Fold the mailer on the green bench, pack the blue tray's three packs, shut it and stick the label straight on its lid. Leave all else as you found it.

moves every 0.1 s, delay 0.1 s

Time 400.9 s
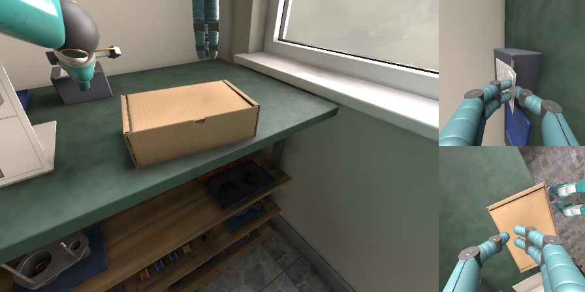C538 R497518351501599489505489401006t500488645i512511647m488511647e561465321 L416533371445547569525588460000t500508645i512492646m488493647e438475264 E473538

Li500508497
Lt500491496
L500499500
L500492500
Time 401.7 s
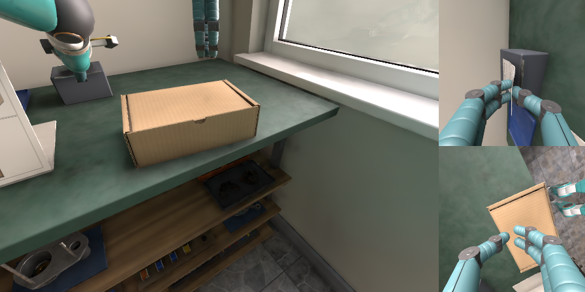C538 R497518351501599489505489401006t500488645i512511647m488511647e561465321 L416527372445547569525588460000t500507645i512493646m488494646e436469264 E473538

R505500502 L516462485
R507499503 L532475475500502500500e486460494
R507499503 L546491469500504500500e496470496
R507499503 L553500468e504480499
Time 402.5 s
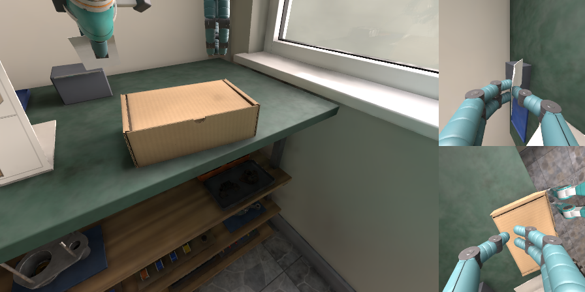C538 R502517354501599489505489401006t500488645i512511647m488511647e564465321 L446512353450547573522588458000t500507645i512493646m488494646e433445263 E473538

R507501503 L557502476500503500500e528499507
L558500479500503500500e532500506
L559499481500503500500e536502505
L560500483500503500500e539505504
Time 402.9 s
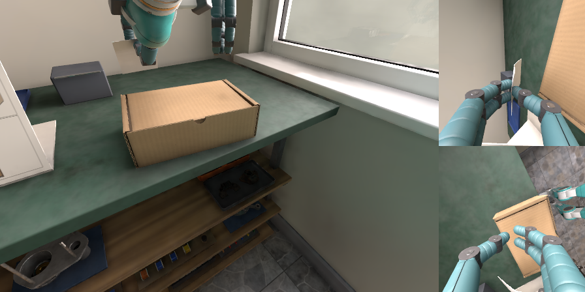C538 R504517355501599489505489401006t500488645i512511647m488511647e566465321 L471512343453546575520588458000t500507645i512493646m488494646e445444265 E473538

R498501499 L556504486500503500500e538508504
R488502494 L535512491e526512503
R476505489 L513522495e512516502
R470508487 L503524494e506516501
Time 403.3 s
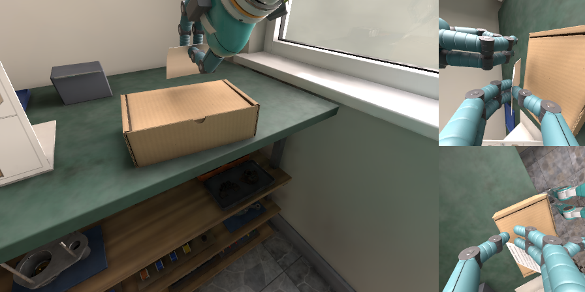C538 R502518354501599489505489401006t500488645i512511647m488511647e564465321 L492514337456547577518588457000t500507645i512493646m488494646e459447267 E473538

R472515487 L503525490e505515501
R478521489 L504524488e505515500
R483523492 L505522489e505514500
R490515496 L503513494
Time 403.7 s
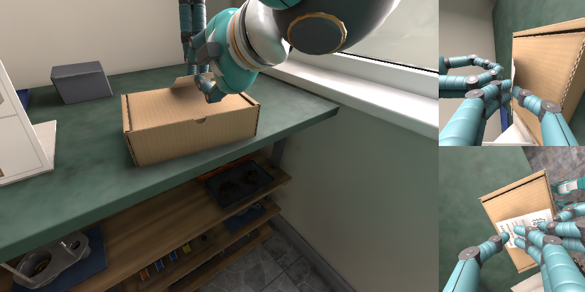C538 R491524348501599489505489401006t500488645i512511647m488511647e556468321 L494525333456547577518588457000t500507645i512493646m488494646e462454268 E473538

R496508498
L500499500
hold
hold
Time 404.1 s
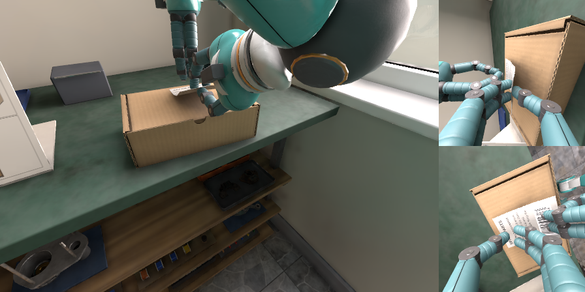C538 R488528347501599489505489401006t500488645i512511647m488511647e554470320 L495528331456546577518589457000t500507645i512493646m488494646e463457267 E473538

hold
R501509501
R501517501
R501519500
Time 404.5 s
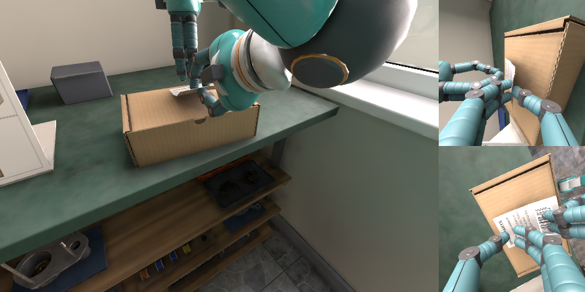C538 R488529348501599489505489401006t500488645i512511647m488511647e554471320 L495528331456546577518588457000t500507645i512493646m488494646e463457268 E473538

R500514501501500500500
R500511500e501502499
R500512499 Lt500494498i500506498m500506498
Rt500496502 Lt500498499i500502499m500502499
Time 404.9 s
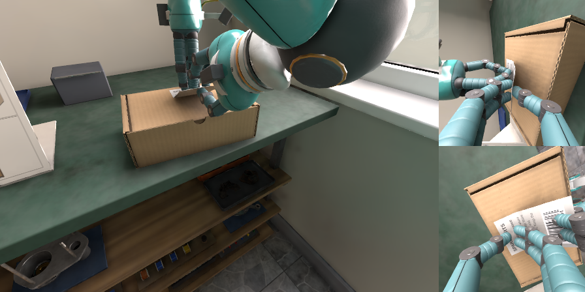C538 R488534348500600491504491401003t500491644i512511647m488511647e554473320 L495528331456546577518588457000t500507645i512494646m488494646e463457268 E473538

Rt500495503 Lt500501500i500499500m500499500
Rt500494503 L500498501t500502500i500498500m500498500
Rt500493504 Lt500503500i500496500m500497500
Rt500492504 Lt500504500i500495500m500495500
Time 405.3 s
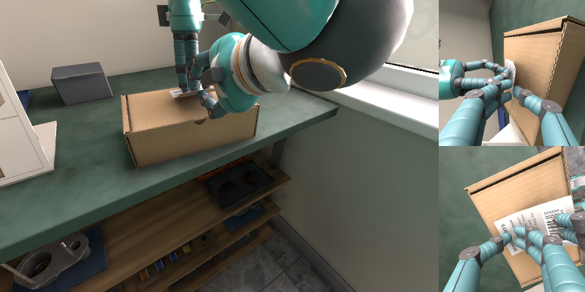C538 R488534348500600491504491401003t500491643i512511646m488511647e553473320 L495529331456547577518588457000t500509645i512493646m488493646e463457268 E473538

Rt500492505 L500498501t500511500i500490500m500489500
Rt500491505 L500498499t500512500
Rt500490505 L501498498t500511499i500493500
Rt500489505 L501499497t500506499
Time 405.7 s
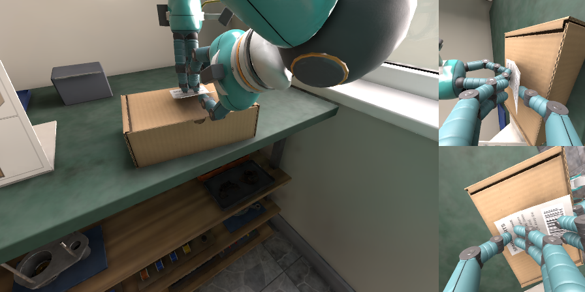C538 R488534348500600491504491401002t500492644i512511647m488511647e553473320 L495528331456546577518588457017t500519646i512485646m488485646e463457268 E473538

Rt500488506 L502499495
Rt500487506 L503499493t500499499
R501512498t500486506 L503499493t500497499
Rt500484506 L504500493t500496499
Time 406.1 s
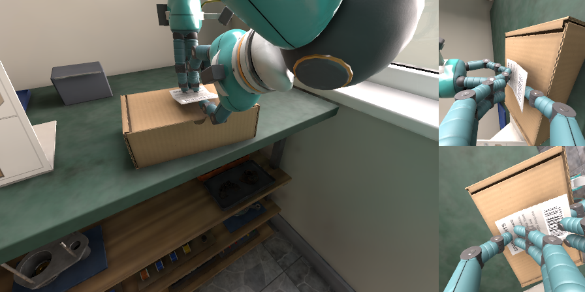C538 R488534348500600491504491401002t500492644i512511647m488511647e553473320 L495528330456546577518589457027t500526646i512482646m488482646e463457268 E473538

Rt500483506 L504500493t500495498
Rt500482507 L505500492
Rt500481507 L505499492t500495498
Rt500480507 L506499491t500495498
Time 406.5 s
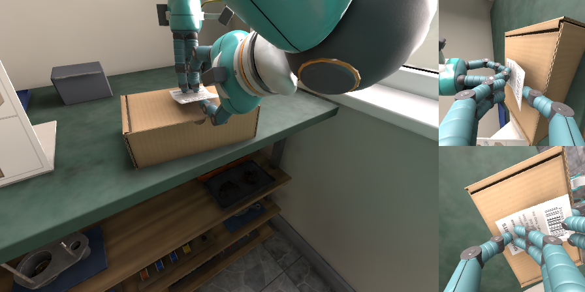C538 R488534348500600490505490401001t500493644i512511647m488511647e554473320 L495528329456545577518589458025t500524646i512481646m488482646e463457268 E473538

Rt500479507 L506499491t500495498
Rt500478507 L507500489t500495498
Rt500478507 L505500491t500495499
Rt500479506 L503500495
